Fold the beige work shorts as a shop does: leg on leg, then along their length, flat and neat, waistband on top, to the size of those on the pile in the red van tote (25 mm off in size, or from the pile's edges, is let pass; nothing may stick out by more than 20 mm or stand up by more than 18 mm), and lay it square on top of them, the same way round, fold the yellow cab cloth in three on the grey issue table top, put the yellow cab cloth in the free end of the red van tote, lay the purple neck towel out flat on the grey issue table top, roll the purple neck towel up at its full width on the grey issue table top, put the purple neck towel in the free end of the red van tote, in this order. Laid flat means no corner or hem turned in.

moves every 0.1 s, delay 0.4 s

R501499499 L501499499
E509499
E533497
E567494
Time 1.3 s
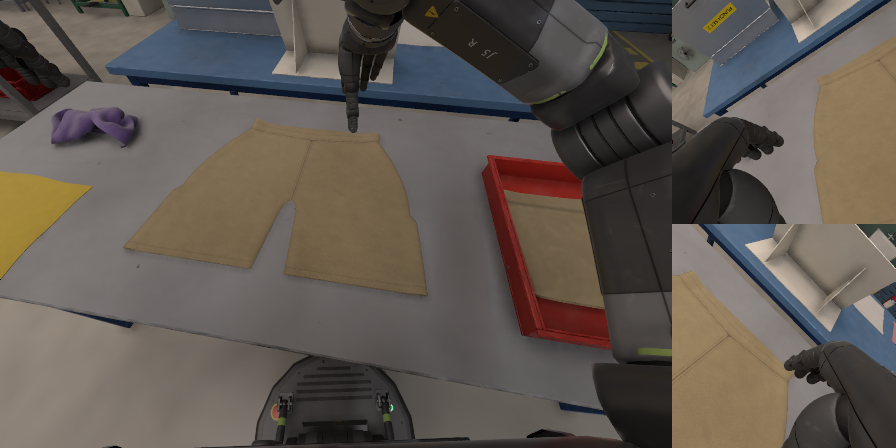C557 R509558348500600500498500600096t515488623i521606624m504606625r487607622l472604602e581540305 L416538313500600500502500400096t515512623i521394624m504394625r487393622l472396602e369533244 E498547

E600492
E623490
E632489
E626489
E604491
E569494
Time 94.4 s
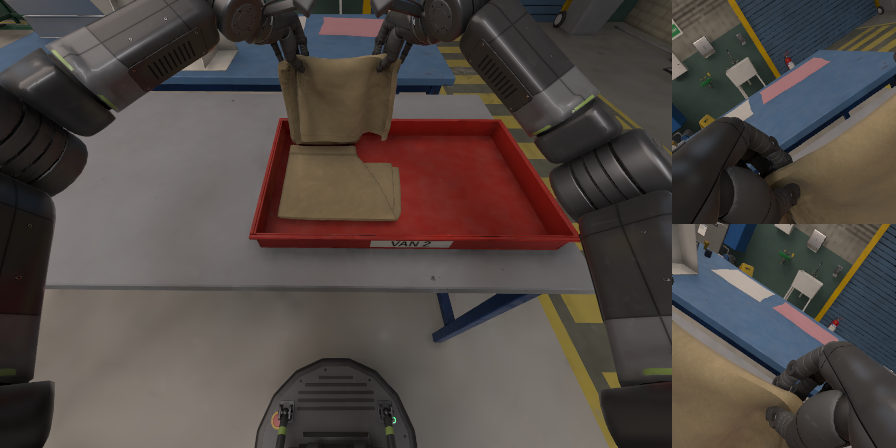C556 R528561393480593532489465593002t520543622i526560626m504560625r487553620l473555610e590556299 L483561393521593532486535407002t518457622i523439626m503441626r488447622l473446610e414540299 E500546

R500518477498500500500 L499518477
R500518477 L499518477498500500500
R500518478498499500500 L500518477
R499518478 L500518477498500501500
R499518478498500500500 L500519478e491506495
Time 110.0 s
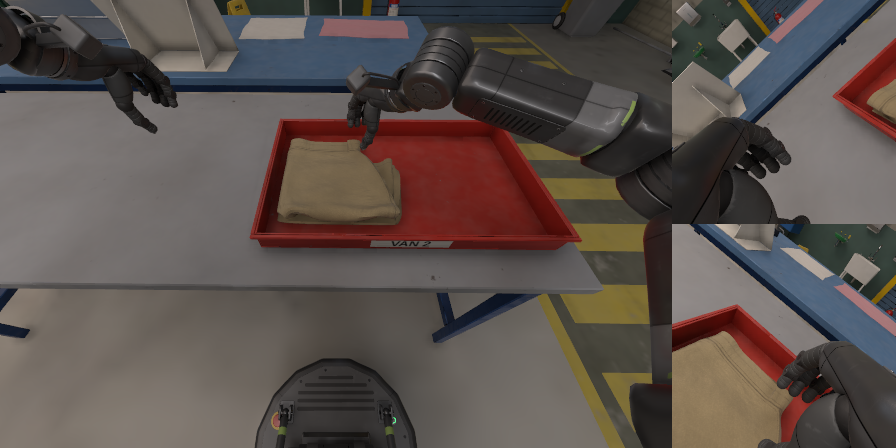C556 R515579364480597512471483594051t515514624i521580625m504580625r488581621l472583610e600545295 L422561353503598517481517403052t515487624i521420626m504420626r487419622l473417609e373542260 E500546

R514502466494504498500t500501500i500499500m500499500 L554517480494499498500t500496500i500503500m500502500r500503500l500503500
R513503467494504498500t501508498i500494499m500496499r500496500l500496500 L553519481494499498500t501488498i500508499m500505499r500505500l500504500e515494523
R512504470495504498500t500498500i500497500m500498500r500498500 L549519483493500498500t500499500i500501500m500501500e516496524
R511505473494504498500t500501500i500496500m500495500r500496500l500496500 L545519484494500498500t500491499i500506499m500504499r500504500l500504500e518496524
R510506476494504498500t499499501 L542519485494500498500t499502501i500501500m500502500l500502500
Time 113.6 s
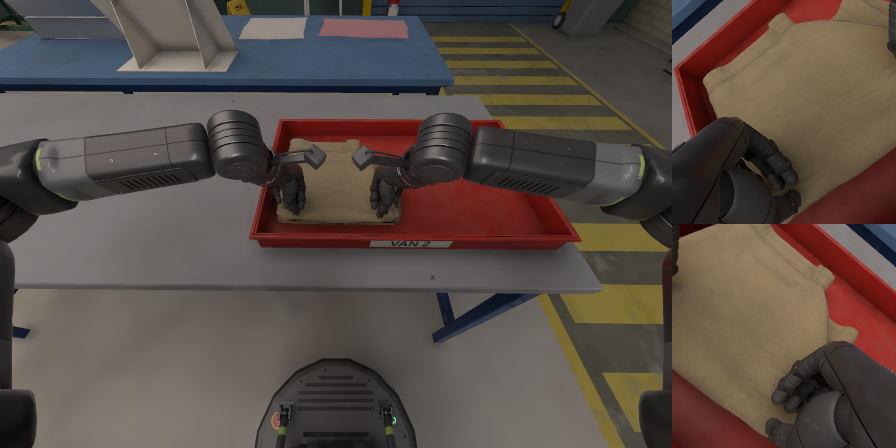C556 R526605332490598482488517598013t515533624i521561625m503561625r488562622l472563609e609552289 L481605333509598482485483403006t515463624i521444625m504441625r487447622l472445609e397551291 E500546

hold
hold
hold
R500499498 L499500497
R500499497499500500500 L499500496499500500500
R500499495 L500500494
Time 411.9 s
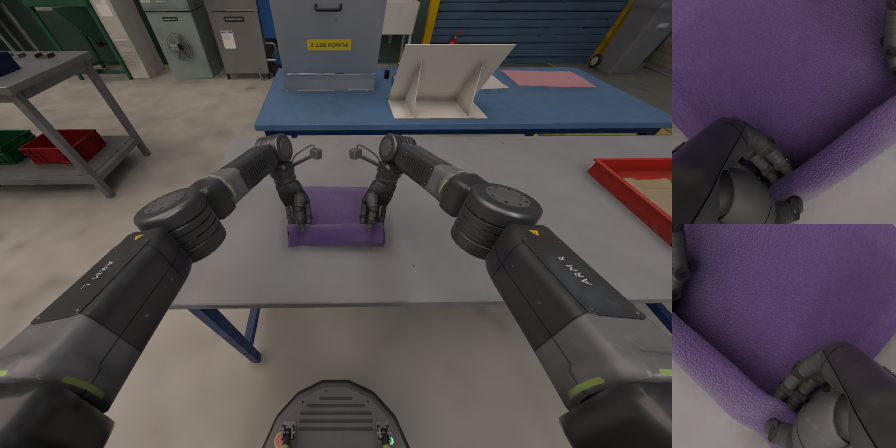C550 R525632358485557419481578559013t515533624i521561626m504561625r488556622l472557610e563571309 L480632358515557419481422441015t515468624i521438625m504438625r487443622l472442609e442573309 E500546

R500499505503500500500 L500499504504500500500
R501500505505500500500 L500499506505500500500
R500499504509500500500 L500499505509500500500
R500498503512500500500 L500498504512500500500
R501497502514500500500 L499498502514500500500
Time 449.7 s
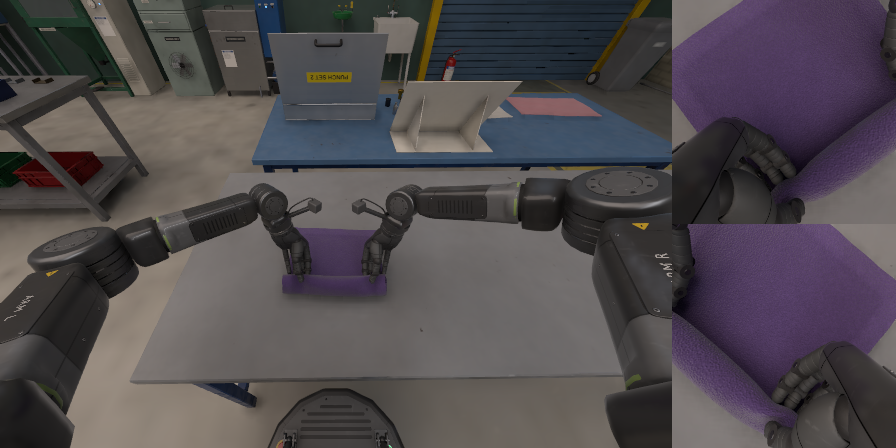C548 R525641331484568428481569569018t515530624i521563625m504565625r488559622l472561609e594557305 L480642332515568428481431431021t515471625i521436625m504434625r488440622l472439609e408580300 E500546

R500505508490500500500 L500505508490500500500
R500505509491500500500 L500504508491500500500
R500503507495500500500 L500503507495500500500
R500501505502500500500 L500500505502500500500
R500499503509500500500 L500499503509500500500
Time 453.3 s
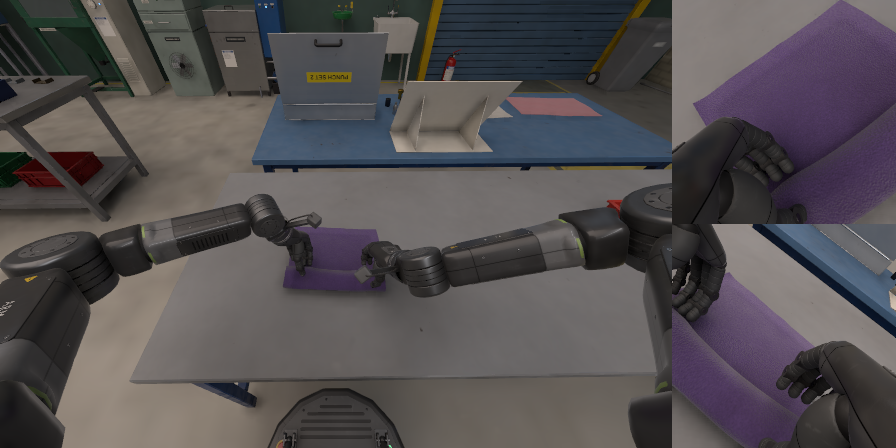C548 R524637330485598510481487597050t515514624i521579625m504579626r488580622l472581609e608561296 L481644341515590458481461410031t515476625i521430625m504430626r488430622l472428609e402579297 E500546

R500513497511500500500i500498500m500498500
R499511498508499500500t500505500i500498500l500499500
R499508499506499500500t500501500i500499500
R500504499
R500502499
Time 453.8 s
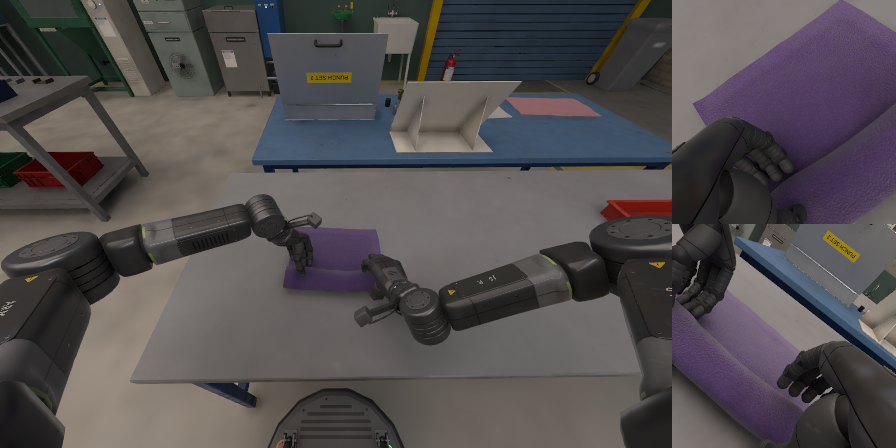C548 R524643327485593532482465592051t515514624i521580625m504580626r488580622l472582609e607573295 L481645341515590458481461410031t515476625i521430625m504430626r488430622l472428609e402579297 E500546

hold
hold
hold
L500495499503500500500
L500491498507500500500m500499500r500499499l500499500
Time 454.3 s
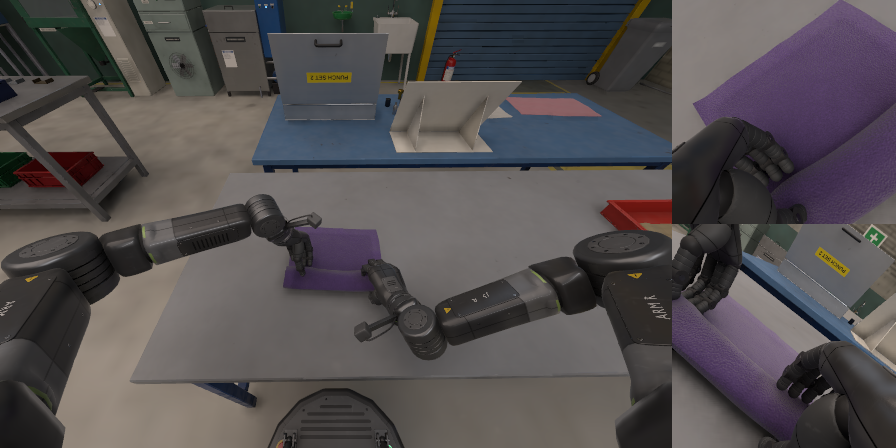C548 R524646327484591539481459589048t515515624i521578625m504579626r488580622l472581609e606576294 L481645341515590458481461410031t515476625i521430625m504430626r488430622l472428609e402579297 E500546

L501487496511500500500
L501486494514500500500t500502500i500498500m500498500r500498500l500498500
L500487493515500500500t500503500i500497500m500498500r500497500l500498500
L500490492514500500500t500502500i500498500r500499500l500499500
L500492489514500500500t500504500i500496500m500496500r500496500l500496500e491500492
L500494487514500500500t500502500i500499500m500498500r500498500l500498500
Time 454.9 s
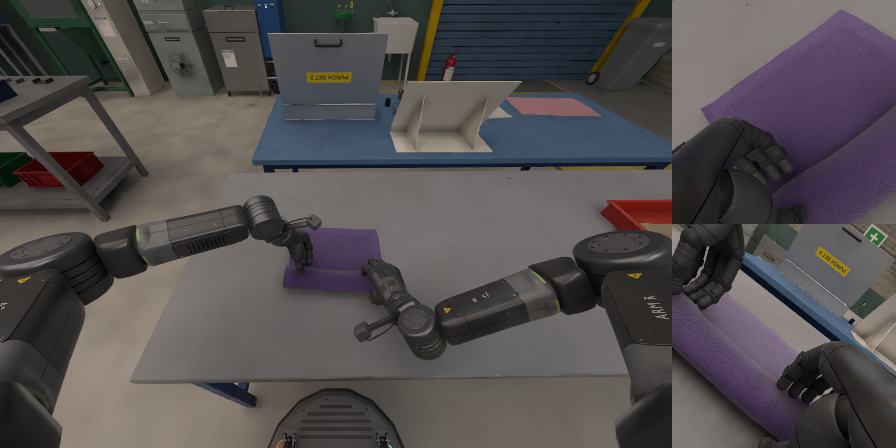C548 R524646327484591539481459589048t515515624i521578625m504579626r488580622l472581609e606576294 L481642340515593468481471406032t515476625i521430625m504429626r488429621l472427609e399578295 E500546

L500495485513500500500t500505500i500495500m500495500r500495500l500495500
L500496484513500500500t500502500i500499500m500499500r500499500l500499500
L500497484514500500500t500505500i500495500m500495500r500495500l500495500
L500499485514500500500t500501500i500499500m500499500r500499500l500499500
L500503485514500500500t500504500i500496500m500496500r500496500l500496500
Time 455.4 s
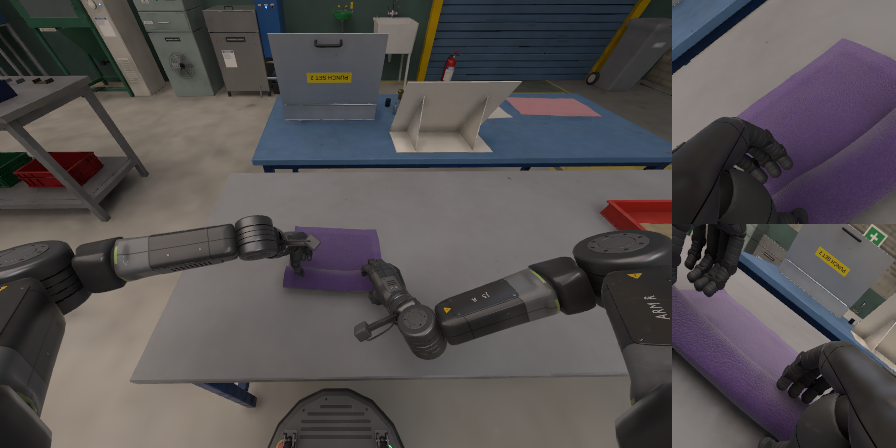C548 R524646327484591539481459589048t515515624i521578625m504579626r488580622l472581609e606576294 L481638337515598491481494402040t515480625i521426626m504425626r488425621l472423609e394579290 E500546

L501508486515500500500t500502500i500499500m500499500r500499500l500499500
L501511488516500500500t500503500i500497500m500498500r500497500l500497500
L500512491515500500500t501500500i499500500m500500499r500499500l501500500
L500513494513500500500i499500500r500500501e501516489
L500514497511500500500t500498500i500501500m500501500r500502500l500502500e502513491
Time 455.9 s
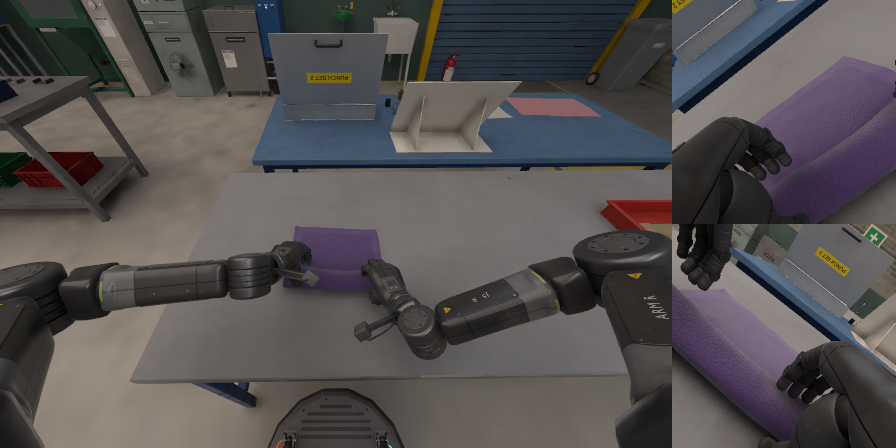C548 R524646327484591539481459589048t515515624i521578625m504579626r488580622l472581609e606576294 L481638331515598514481516403050t515485625i521421626m504421626r488420621l472418609e391586284 E500546

L500512499509500500500t500499500e502511494
L500509499506500500500
L500505500i500501500
L500501500501500500500
hold
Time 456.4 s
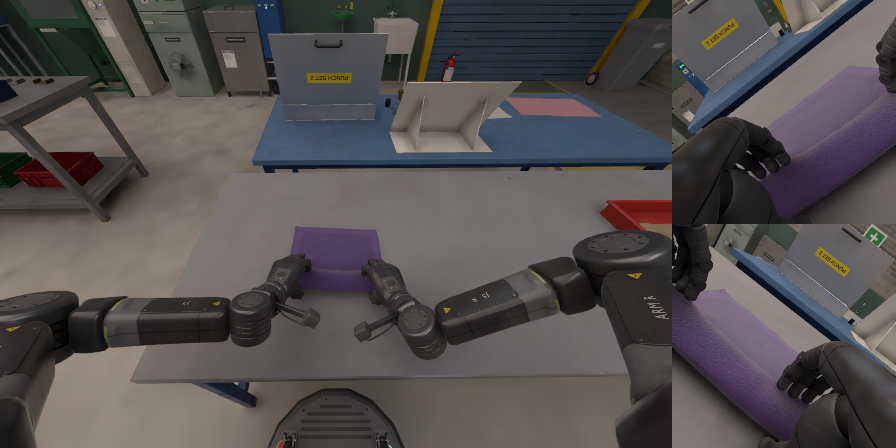C548 R524646327484591539481459589048t515515624i521578625m504579626r488580622l472581609e606576294 L481644329515593535481537409050t515485625i521420626m504420625r488420622l473418609e392594279 E500546

hold
R500499500501500500500r500498500l500498500 L500500500501500500500r500502500l500502500
R500500501502500500500t500505500i500497500m500498500r500493500l500494500 L500500500503500500500t500495499i500503499m500502499r500506500l500506500
R500500502504500500500t500502500i500498500m500497500r500498500l500498500 L501500501504500500500t500498500i500502500m500502500r500502500l500501500
R500500502505500500500t500502500m500499500r500495500l500496500e500509496 L501500502505500500500t500498500m500501500r500504500l500504500
R500500502505500500500t500506499i500496499m500498499r500496500l500496500 L500500502505500500500t500495499i500503500m500502500r500503500l500503500
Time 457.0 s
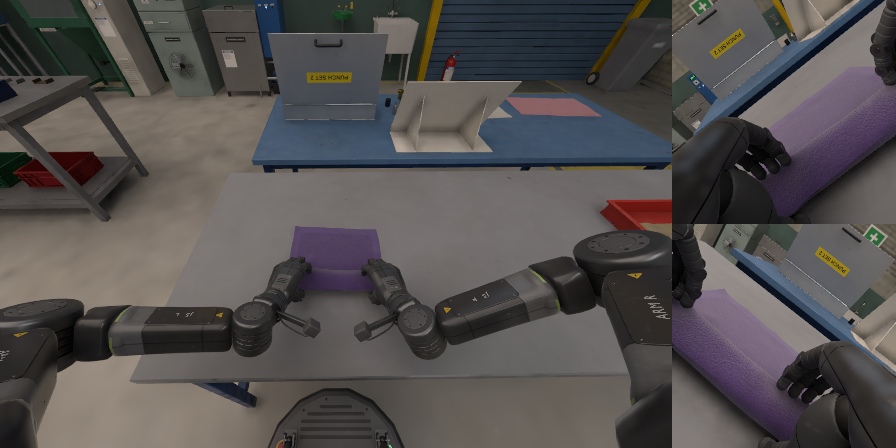C548 R524646327484591539481459589048t515515624i521578625m504579626r488580622l472581609e606576294 L481646329515591539481541411049t515485625i521421626m504421625r488421621l472419609e392595278 E500546

R501500502505500500500t500504500i500495500m500495500r500494500l500495500 L500500502505500500500t500496500i500505500m500504500r500505500l500504500
R501500502504500500500t500503500 L500500503t500496500i500505500m500505500l500503500
R500500503t500503500i500496500m500495500r500496500l500497500 L500499504502500500500t500497500i500505500m500505500r500504500l500504500
R500499504t500503500i500495500m500495500 L499499504t500496500i500505500m500505500
R500498505498500500500t500503500 L500498504498500500500m500505500
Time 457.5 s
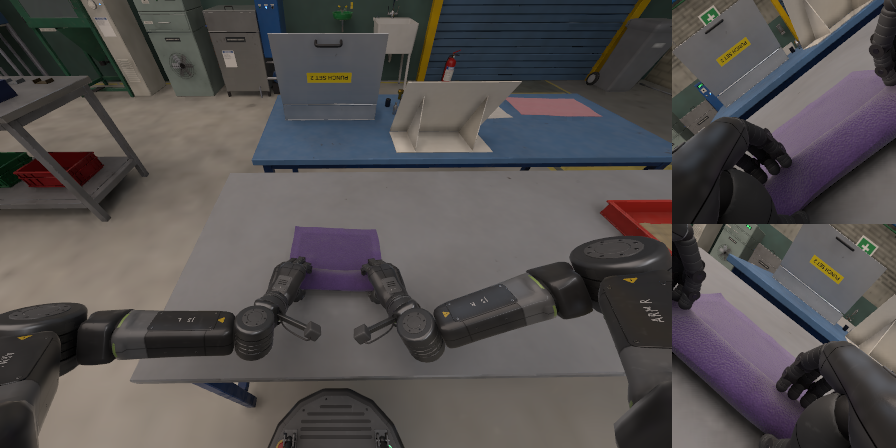C548 R524646329485588545481453586039t515521624i521574625m504576625r488572622l472574609e606579293 L481646330515588545481547414041t515480624i521425625m504424625r488427622l472425609e392597277 E500546

R501495505493500500500t500501500i500499500m500499500r500497500l501496500 L499496505493500500500t500499500i500501500m499500500r500504500l500504500
R501493505487500500500t500506499i500498499m500499499r500496500l501495500 L499492506488500500500t500494499i500503499m500501500r500505500l500505500
R500490505484500500500t500510498i500495499m500497499r500496500l500495500 L499490506485500500500t500490498i500506499m500502499
R500489506484500500500t500510498e502473506 L500489506484500500500t500490498i500506499m500503499
R501490506484500500500t500507499i500496500m500497500r500498500e501472506 L500490506483500500500t500492498i500505499m500503499r500502500l500502500
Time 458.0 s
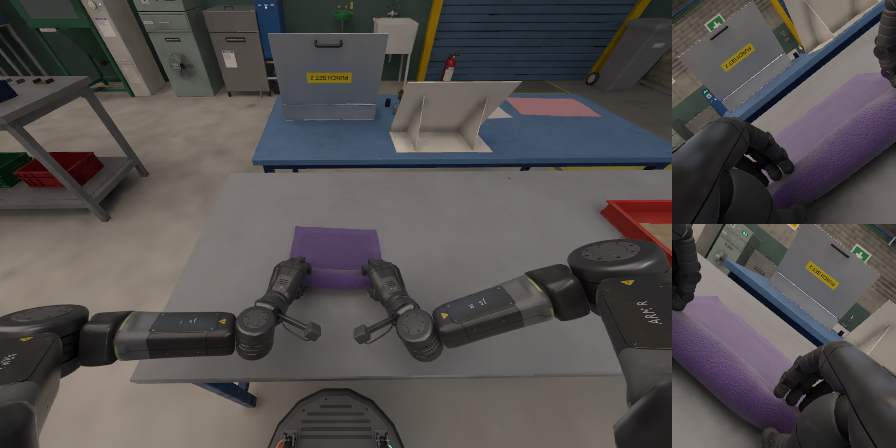C548 R524646331485588546481452586029t515524624i521568625m504568625r488568622l472571609e606578293 L481646332515588545481548414029t516476624i521432625m504431625r488432621l472430609e392596278 E500546

R501491506484500500500m500498500r500498500l500498500e500472506 L500491506484500500500t500497499m500502500r500502500l500503500
R501492507484500500500t500500501r500497500l500497500 L499492506484500500500t500501500i500501500r500503500
R500492507485500500500t500499501m500498500 L499493506485500500500t500503502i500499501
R501494505487500500500t500498500r500497500l500497500 L499494506487500500500t500504502m500500501e503482512
R500495504490500500500t500499500 L500495504490500500500r500501500l501501500
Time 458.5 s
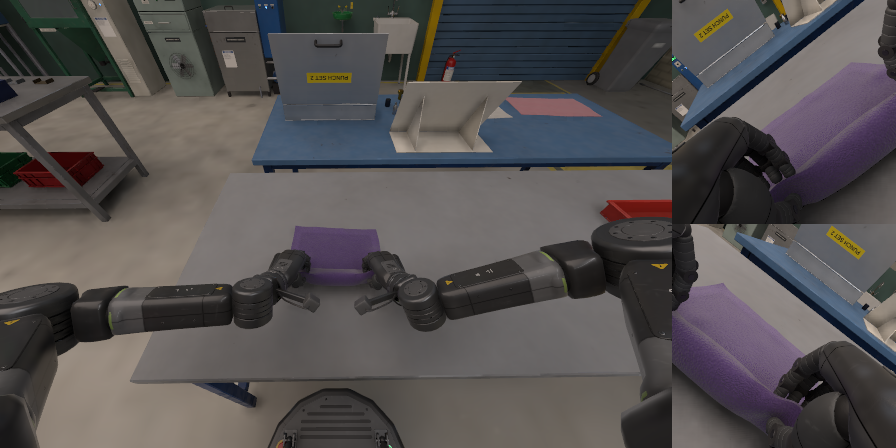C548 R525643332485596522481475595015t516534622i521563625m504565625r488563622l472565609e608566296 L481642334515596522481525405014t516465622i521438624m504434624r488437622l472435609e392587284 E500546

Rt500499500 Lm500501500r500502500l501502500
R500498500t500499501 L500499499498500500500i500501500l500503500
Ri500500501 L500499499l500502500
Rt500499500
Rr500499499l500499500 Lr500501500
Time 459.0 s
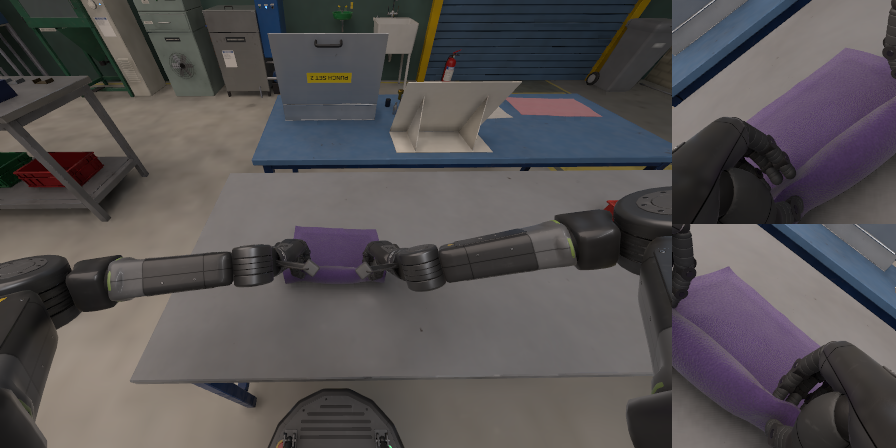C548 R525640335484599501481496598016t515532623i521563625m504563625r488559622l472561609e607557297 L480640336515599501481504402018t516469624i521437625m504434625r488440622l472437609e393581289 E500546

Rt500501500m500499501r500498499
R500499500498500500500t500501500 L500499500498500500500t500501500
R500499501496500500500 L500499501496500500500
R500499503493500500500i500499500l501499500 L500499503493500500500
R500500504489500500500 L500499504489500500500
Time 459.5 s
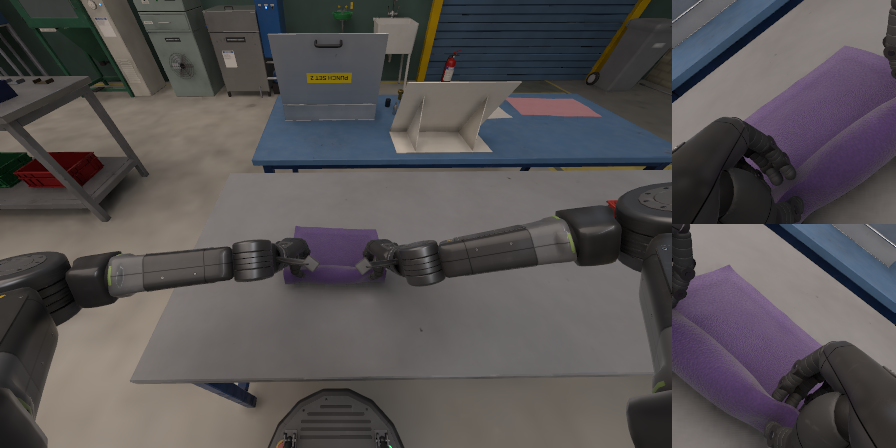C548 R525640335484599500481497598018t515530624i521563626m504563625r488558621l472560609e607557297 L480640336515599500481503402018t515469624i521438625m504435625r488442622l473440609e393581289 E500546

R500500506486500500500m500499500 L500499506487500500500
R501499507485500500500r500499500l500499500e485479509 L500499507486500500500
R501499507486500500500e486485508 L500500507486500500500
R500499507486501500500t500501500e490494506 L500500507485500500500
R500499507486501500500i500499500e492502505 L500500507485500500500
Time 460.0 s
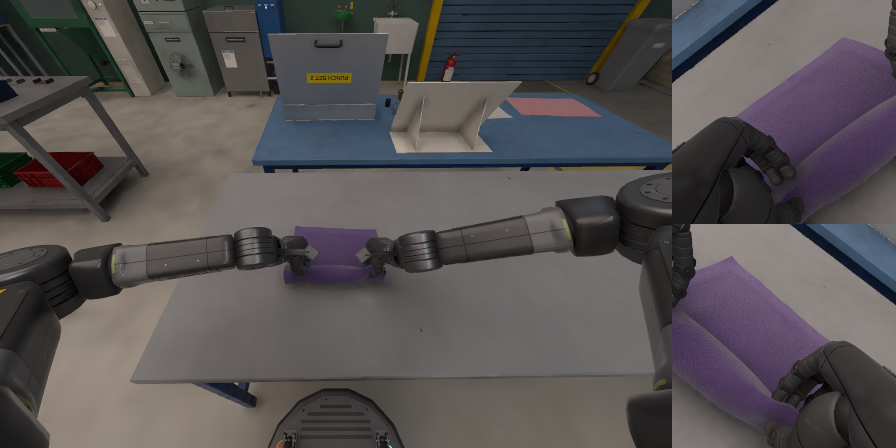C548 R525640336484598486481510598016t515530624i521562626m504562626r488557621l473559609e604553299 L480640338515598487481490402019t515470624i521438625m504435625r488442622l473440609e395578292 E500546

R500500508486500500500 L500500508486500500500
R500500508486500500500r500499500 L500500508486500500500
R500501508485500500500t500501500m500499500l500499500 L500500508486500500500
R500501507485500500500 L500500508486500500500t500504500i500494500m500497500r500490500l500490500
R500501508486500500500t500502500i500499500 L500501508486500500500
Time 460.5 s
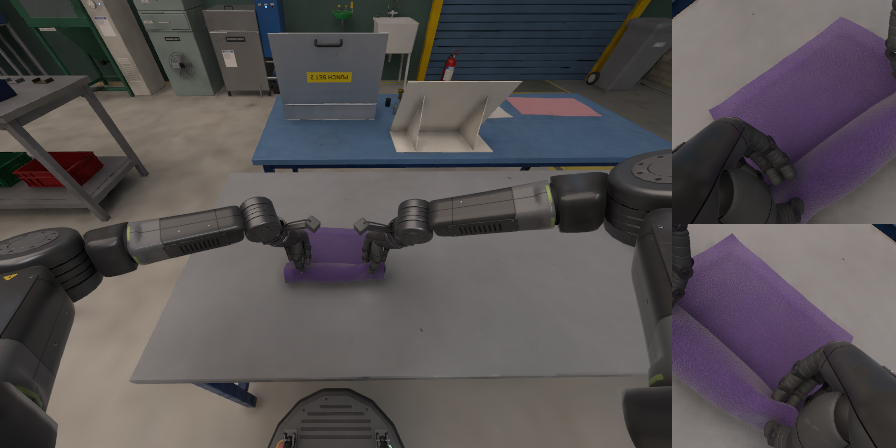C548 R525640339484592464481533593016t515531624i521562626m504561626r488556621l473558609e599549302 L480640340515592463481466408019t515470624i521438625m504435625r488442622l473440609e400575296 E500546

R500502508486500500500r500499500 L500502509486500500500l500493500
R500502509486500500500 L500502509486500500500l500498500
R500502510486500500500i500498500m500499500l500499500 L500502510486500500500
R500502510486500500500t500502500r500499500 L500503510486500500500
R500502509487500500500 L500503509487500500500
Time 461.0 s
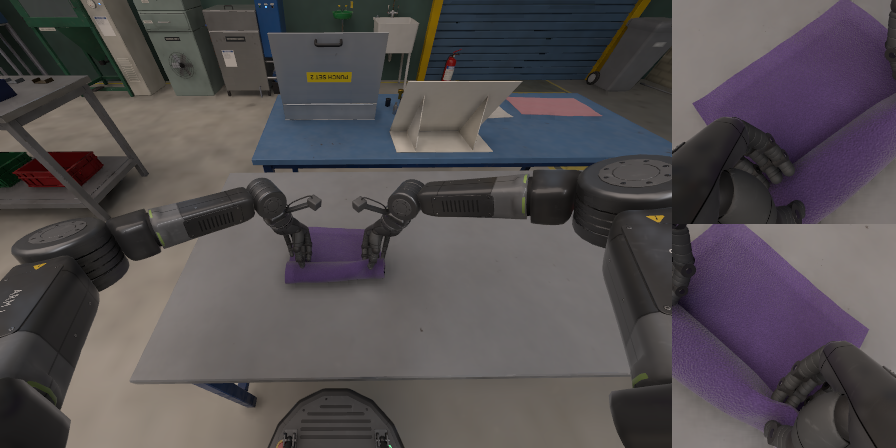C548 R525641343484581443482554582014t515531624i521561626m504560626r488555621l472557609e593554305 L480641344515580443481445418026t515474624i521433625m504433625r488433622l472431609e408576301 E500546

R500502507490500500500t500503499i500498499m500499499r500499500l500499500 L500502507490500500500
R500501504494500500500m500498499r500499500 L500500504494500500500
Rm500498500
Rr500499500 L500499499
R500499499500500500500
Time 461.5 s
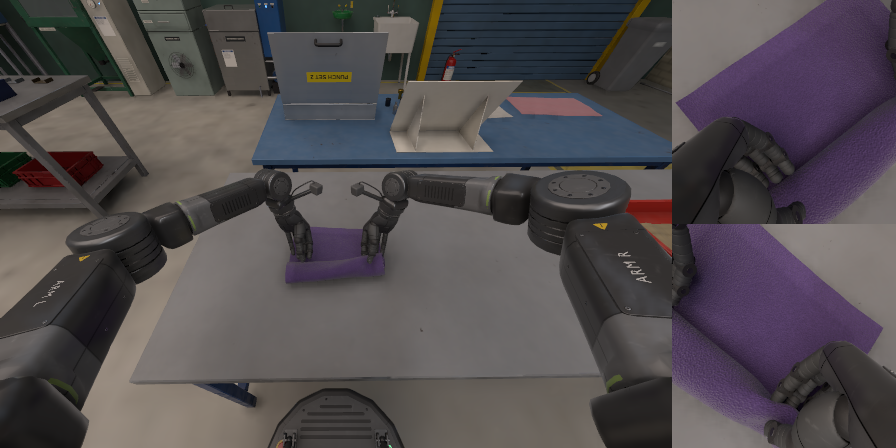C548 R525642346484566426481571568013t515531625i521560626m504560625r488554621l472556609e584562308 L480642348515566426481429433027t515474624i521432625m504432625r488432622l472430610e420578306 E500546

hold
hold
hold
L500498499503500500500t500501500m500499500r500499500l500499500e497495500
L500496498506500500500t500502500i500498500m500498500r500497500l500497500
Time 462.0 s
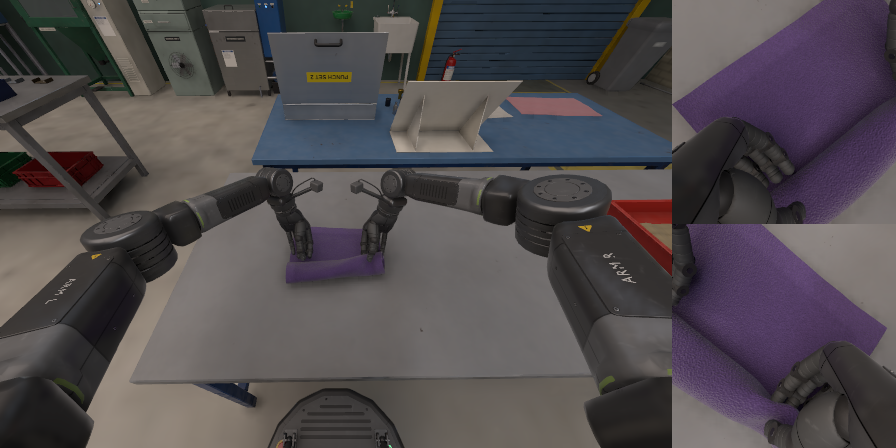C548 R525642347484564425481573566012t515532624i521559625m504558626r488553621l472555609e582564309 L480642348515564425481427434027t515474624i521432625m504432625r488432622l472430610e422578306 E500546

L500493497511500500500
L500493495514500500500t500503500i500497500m500497500r500497500l500497500
L500492495516500500500
L500493494516500500500t500503500i500497500m500497500r500497500l500497500
L501494494516500500500
L501494493516500500500t500503500i500497500m500497500r500497500l500497500
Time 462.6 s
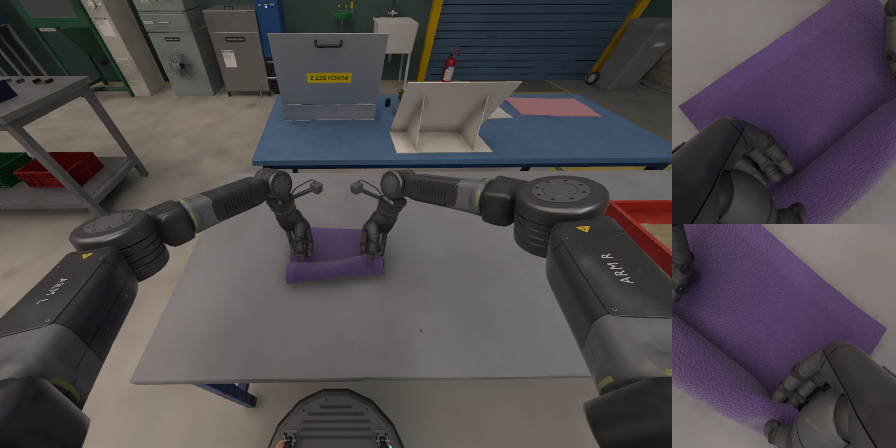C548 R525643347484564425481573566012t515532624i521559625m504558626r488553621l472555609e582564309 L480641348515571431481434427030t515476624i521431625m504431625r488429622l472428610e415576304 E500546

L501494492516500500500
L500495492516500500500t500503500i500497500m500497500r500498500l500497500
L500496491516500500500t500503500r500498500
L500497491516500500500t500503500i500497500m500497500r500497500l500497500
L501498490516500500500t500503500e487500491
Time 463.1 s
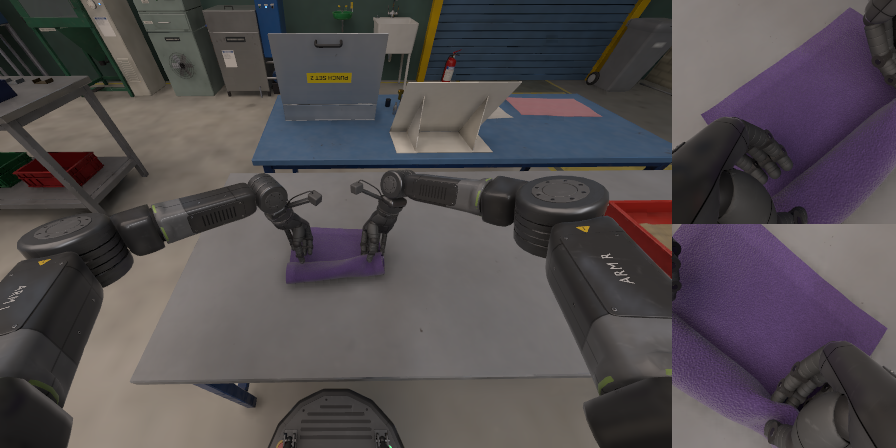C548 R525642347484564425481573566012t515532624i521559625m504558626r488553621l472555609e582564309 L481639347515587453481456412038t515480624i521426625m504426625r488425622l472424610e405574300 E500546

L501499490516500500500t500503500i500497500m500497500r500497500l500497500
L501499488516500500500t500503500
R500498499 L500499487516500500500t500503500i500497500m500498500r500497500l500497500
L500499486516500500500t500503500m500498500
L500499485516500500500i500498500m500498500r500498500l500498500
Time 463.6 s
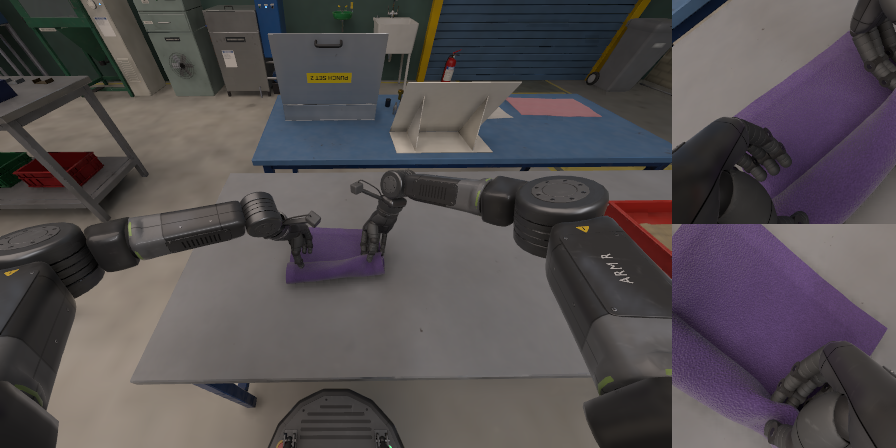C548 R525642347484564425481573566012t515532624i521559625m504558626r488553621l472555609e582564309 L481638344515596478481481404046t515484624i521423625m504422625r488422622l472420610e398574295 E500546

L500500486516500500500t500503500i500497500m500497500r500497500l500498500
L500501486516500500500l500498500
L501504487516500500500
L501507488516500500500t501500500i500500501r500501500e498518489
L501512491514500500500i500501500r500501500
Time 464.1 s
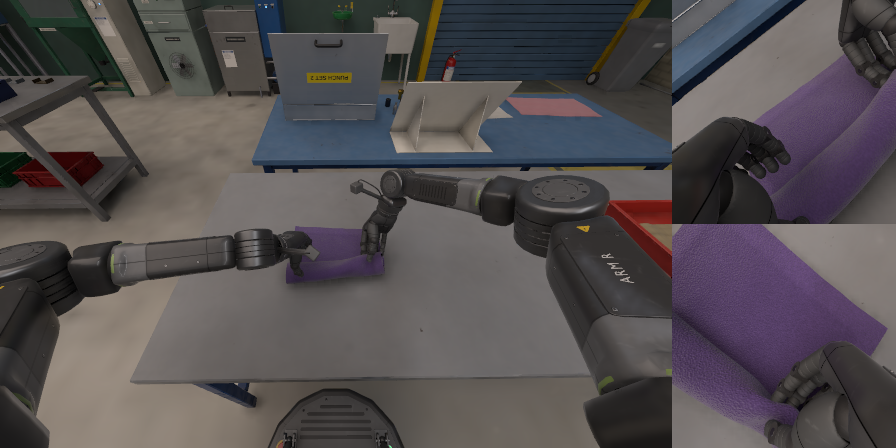C548 R525642347484564425481573566012t515532624i521559625m504558626r488553621l472555609e582564309 L481638339515599504481507402054t515488624i521419625m504419625r488418622l472416610e393580289 E500546

L500515494511500500500t500497500i500503500m500502500r500503500l501501500
L500515497507500500500t500496500i500501499m500501500l501503500
L501513500t500491500i500503500m500502500r500504500l500505500
L501507502t500497500i500504500m500504500l500502500
L500503502501500501500t500498500i500503500m500501500r500505500l500505500
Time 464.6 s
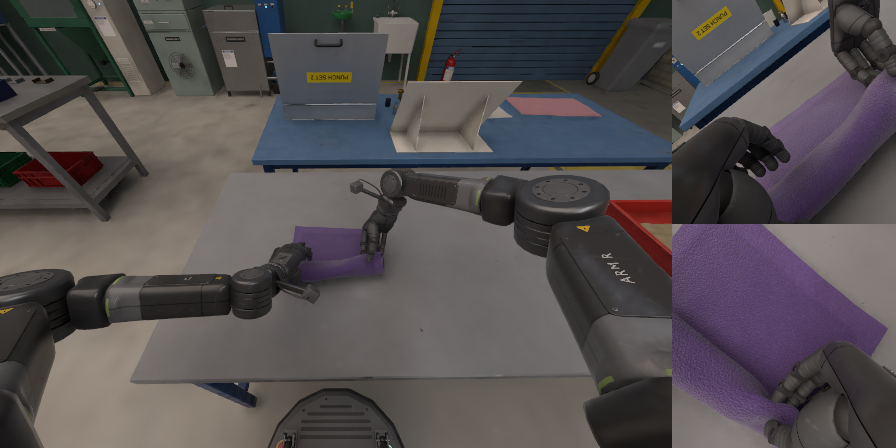C548 R525642347484564425481573566012t515532624i521559625m504558626r488553621l472555609e582564309 L481642335515595529481531407057t515489624i521418625m504417625r488417622l472414610e392588283 E500546

L500500502m500501500r500502500l500500499
L500500503502500500500t500497500i500505500m500504500r500505500l500503499
L500499504r500504500l500504500
L500499504t500496500i500504500m500504500r500505500l500506500
L500498505497500500500t500497500i500504500m500504500
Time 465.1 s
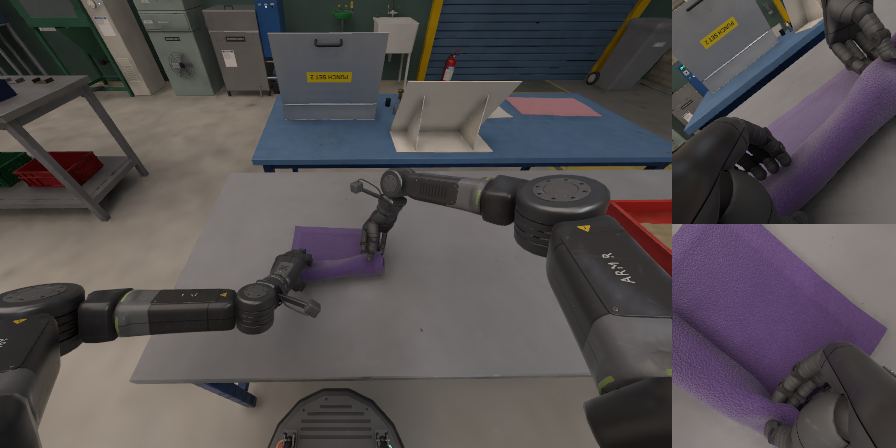C548 R525642347484564425481573566012t515532624i521559625m504558626r488553621l472555609e582564309 L481646335515593533481536409047t515483624i521422625m504421625r488423622l473421610e393591282 E500546

L501497505492500500500t500497500m500504500l500503500
L500494507488500500500t500497500m500504500
L500492507486500500500t500497500m500500501r500504500l500504500e502478515
L500491506487500500500t500492499i500504500m500501500l500504500e502479514
L501492503490500500500t501489498i500506499m500502499r500504500l500504500
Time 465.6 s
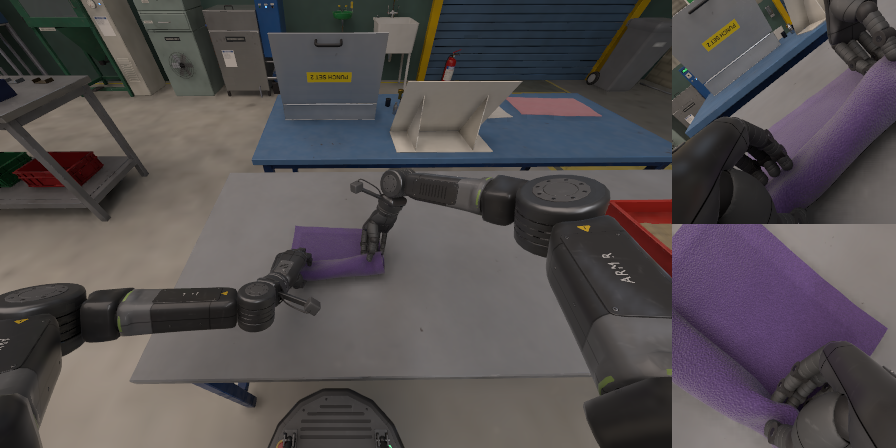C548 R525642347484564425481573566012t515532624i521559625m504558626r488553621l472555609e582564309 L481646338515593532481535408037t515479624i521428625m504427625r488429622l473426609e393590283 E500546

L501495501494500500500t501490498i500506499m500503499r500503500l500503500
Lt500495499m500503500r500503500l500503500
L500499499t499500500i500501500r500503500
Lt499502501l500502500
Lt500502501r500502500l500502500
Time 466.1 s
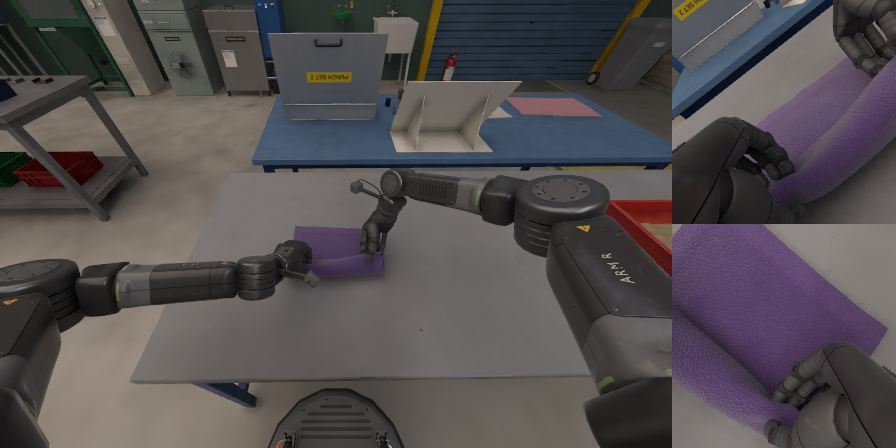C548 R525642347484564425481573566012t515532624i521559625m504558626r488553621l472555609e582564309 L481644340516598514481516403023t516470623i521434625m504430624r488433622l472432609e394582288 E500546

Lt500502500r500502500
Lt500501500l500502500
Lt500501500
L500498500498500500500t500501501i500500501
L500497501496500500500i500499501
L500494503492500500500
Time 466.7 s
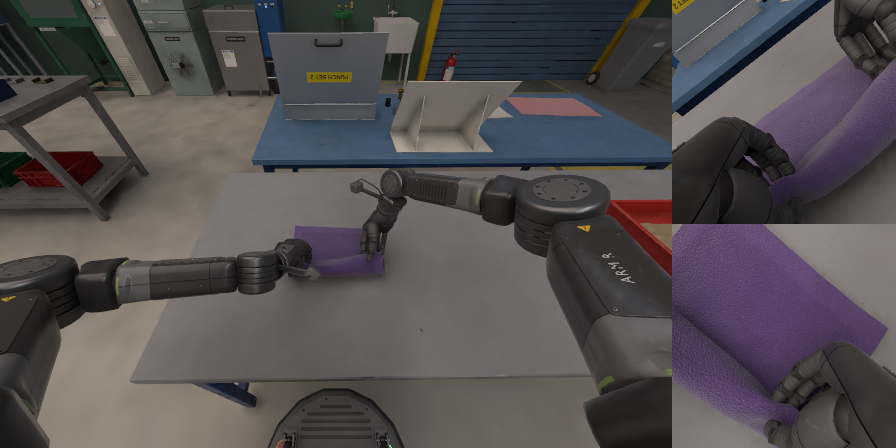C548 R525642347484564425481573566012t515532624i521559625m504558626r488553621l472555609e582564309 L481643340516598513481515403022t515471623i521435625m504432625r488438622l472436609e394582288 E500546

L500493505489500500500i500501500m500501501r500502500
L500492506486500500500l500501500
L500493506486500500500t500499500m500501500
L500494506486500500500i500501500m500501500r500501500l500501500
L500496505486500500500l500501500
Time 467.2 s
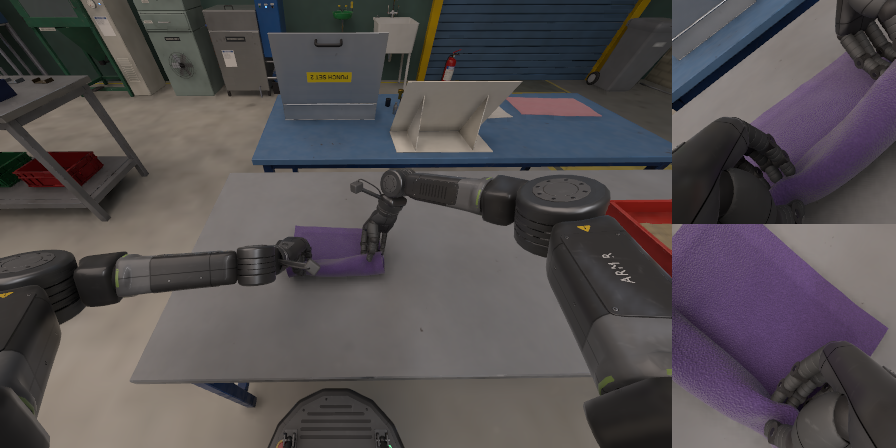C548 R525642347484564425481573566012t515532624i521559625m504558626r488553621l472555609e582564309 L481642341516599503481506402024t515472624i521435626m504433625r488438622l472437609e395579290 E500546

L500498506485500500500t500499500m500501500r500501500
L500498506486500500500t500498500i500501500
L500499506486500500500m500501500l500501500e512491511
L500499506486500500500i500501500r500501500
L500499506485500500500i500502500m500501500
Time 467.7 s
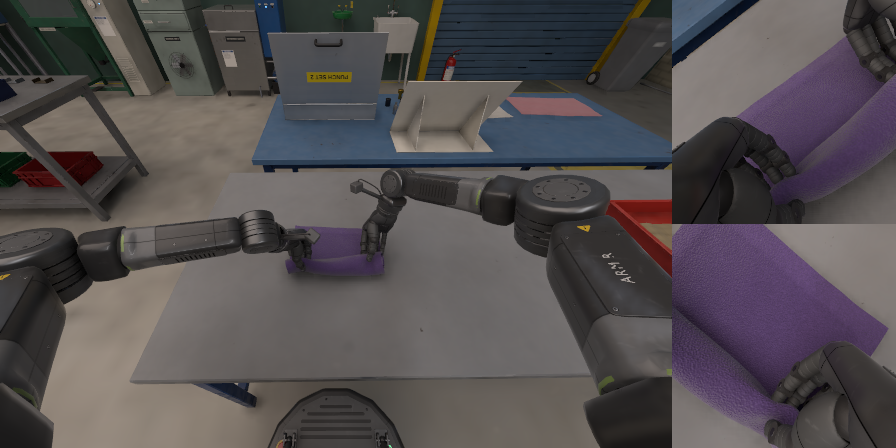C548 R525642347484564425481573566012t515532624i521559625m504558626r488553621l472555609e582564309 L480640343515597479481482403022t515472625i521436626m504434625r488440622l472438609e398574295 E500546

L500499506486500500500t500498500m500501500r500502500l500501500
L500499505488500500500m500501500
L500500504490500500500m500501500l500501500
L500499502493500500500i500502500m500502500r500502500l500501500
Lt500498500l500501500
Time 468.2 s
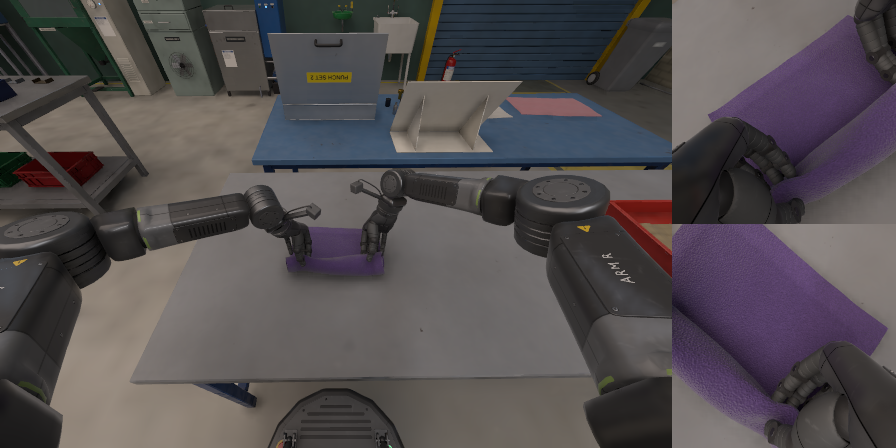C548 R525642347484564425481573566012t515532624i521559625m504558626r488553621l472555609e582564309 L480640345516589457481460410020t515471625i521437626m504435625r488441622l472439609e404571300 E500546

Ll500501500
Lt500497499i500502499r500501499l500502500
Lm500502500r500502499
L500500500
R500499501499500500500 L500500502498500500500r500501500
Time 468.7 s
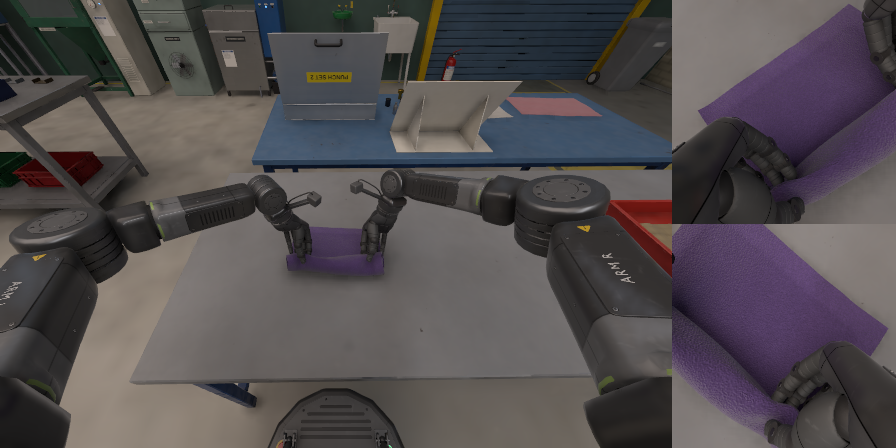C548 R525642347484564425481573566012t515532624i521559625m504558626r488553621l472555609e582564309 L480640346516584448481451415016t516469625i521439625m504437625r488444622l472442609e407572302 E500546

R500499502 L500500504494500500500
R500500504497500500500 L500500507490500500500
R500500506497499500500 L500500508488500500500
R500500507496499500500 L500500509487500500500
R500500506497500500500 L500500510487500500500
R500501505497500500500 L500501509488500500500
R500501506497500500500 L500502509488500501500
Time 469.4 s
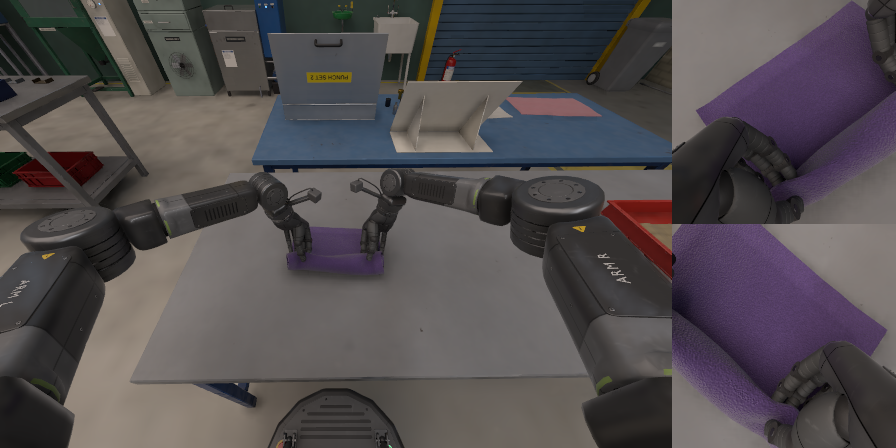C548 R525642349484562423481575564012t516532624i521559625m504558626r488553621l472555609e579565310 L480640348516579441481443420015t516469624i521439625m504439626r488444622l472443609e412573304 E500546

R500502506496500500500 L500504508489501501500
R500503505497500500500 L501505508490500500500
R500502504 L500506508492500500500
R501501504501500500500 L500504507495500500500i500501500
R500499504505500500500t499500500i500502500m500502500r500504501l500504500 L500502505502500500500t499501500i500499500m500498500r500496500l500496500
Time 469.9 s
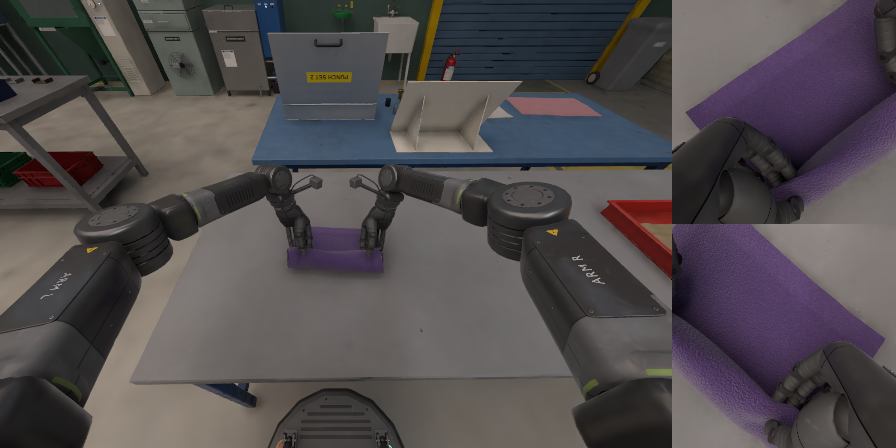C548 R525643352484557420481578560012t516532624i521559625m504558626r488553621l472555609e571569311 L480641352515565425481428434014t516468624i521440625m504439626r488444622l472443609e427575308 E500546

R501498504510500500500t499497500i500506500m500507500r500509500l500507500e516488500 L500500503509500500500i500497500r500493500l500493500
R500496503513500500500t500495500i500508500m500509499r500513500l500510500 L499498502513500500500t499506500i500493500m500493500r500488500l501491500
R499496502514500500500t500499500i500502500m500503500r500507500 L499498502514500500500t500502500i500497500m500497500r500493500
R499497501514500500500t500496500i500504500m500504500r500508500l500509500 L500498502514500500500t500505500i500495500m500495500r500494500l500493500e475493496
R500498501514500500500i500502500m500502500r500504500l500506500 L501499501514500500500t500502500i500498500m500498500
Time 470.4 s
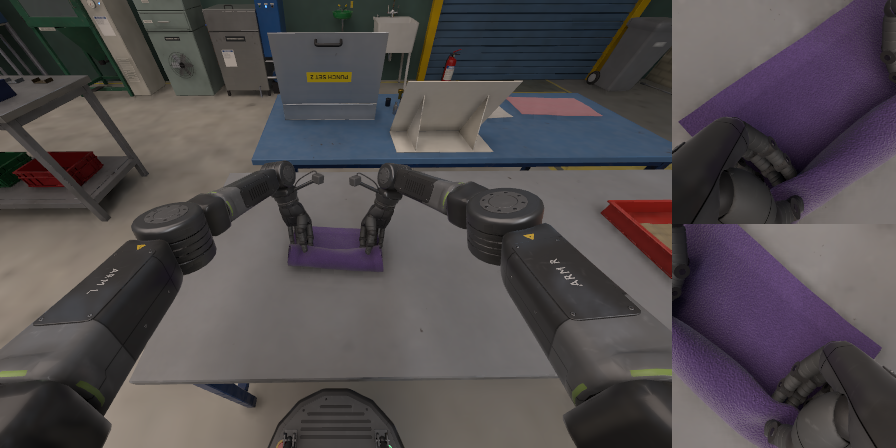C548 R525644355484559421481577561014t515531624i521561625m504560626r488555622l472557609e569569311 L480643356515559421481423439016t515469624i521439625m504438626r488442622l472441609e435576309 E500546

R500498500514501500500t500496500i500504500m500504500r500505500l500505500 L501498501514500500500t500503500i500496500m500497500r500496500l500495500
R500497500514501500500t500498500i500502500m500502500r500502500 L500498500513500500500t500502500i500498500r500498500
R500498499514500500500t500497500i500503500m500503500r500503500l500503500 L500498500513500500500t500503500i500497500m500498500r500497500l500498500
R500498500513500500500 L500498499513500500500m500498500l500498500
R499499499510500500500i500502500m500502500 L500499498511499500500
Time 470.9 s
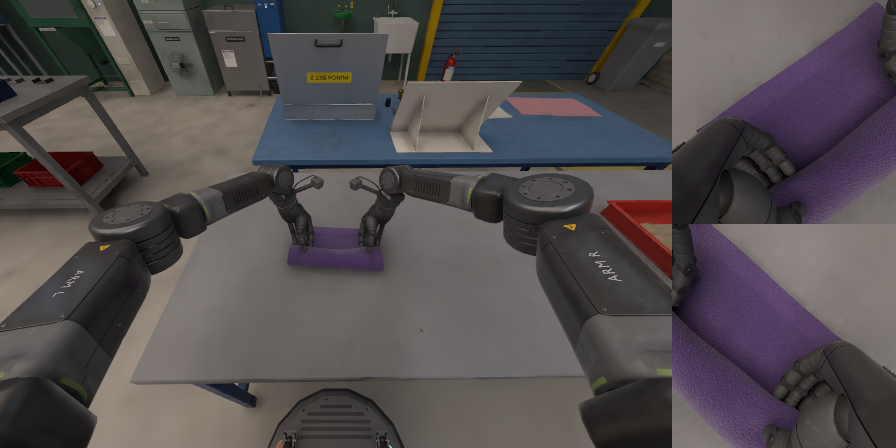C548 R525644357485575436481561577027t515526624i521568625m504568625r488568622l472570609e581562309 L481644358515576436481439423028t515474624i521432625m504432626r488432622l472430609e422574307 E500546

R499498499508500500500 L500498498508499500500
Rt500499500 L500499499504500500500
hold
hold
hold
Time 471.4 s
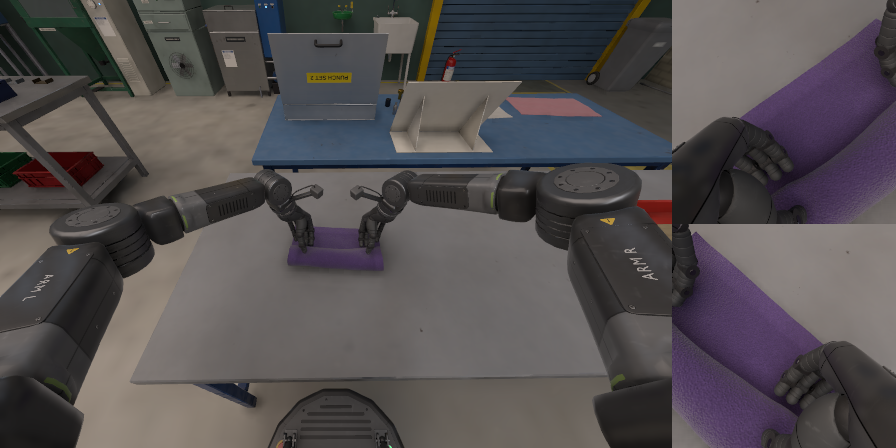C548 R524644358484587453481544588034t515523624i521571625m504571625r488572622l472574609e587557308 L481644359515587453481456412034t515478624i521429625m504429626r488428622l472426609e414573305 E500546

hold
R500498499501500500500
R500495498503500500500e501492500
R500491498507500500500r500501500l500501500
R500486496511500500500
R500483495514500500500t500497500i500503500m500503500r500503500l500503500e513483494
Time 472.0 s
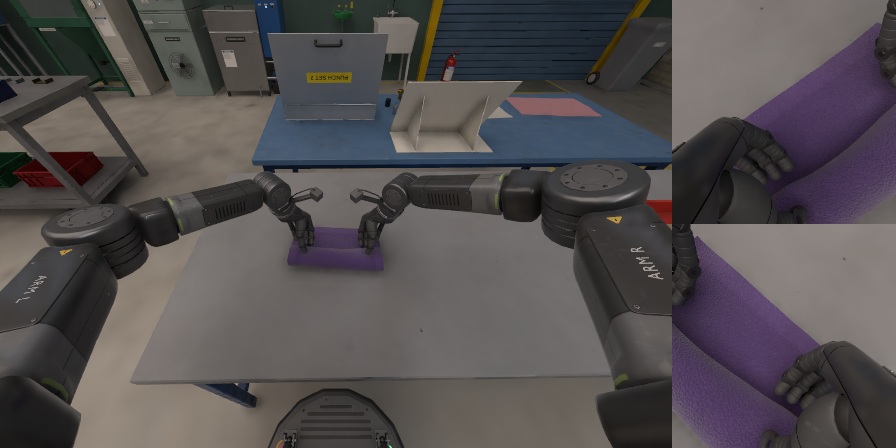C548 R524644358485588455481542589034t515522624i521572625m504572625r488572622l472574609e588557308 L481644359515588455481458411034t515478624i521429625m504429626r488428622l472426609e414573305 E500546

R500485493515500500500r500502500e514486493
R500489491514500500500e514494493
R499493489513500500500t500496500i500503500m500503500r500503500l500503500
R499494489512500500500t500498500i500502500m500502500
R500495487512500500500t500495500i500505500m500505500r500505500l500505500
